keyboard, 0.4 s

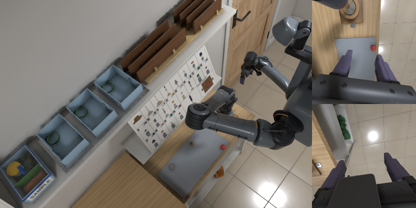R 386 1571 1103, 0 100 0, 68 0 73, 94. L 176 1451 722, 1 100 0, 56 0 -83, 55. Base. Camera 1694, -14 85 51, 99 16 0

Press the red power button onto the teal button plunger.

L> a3 f76 s42 q7
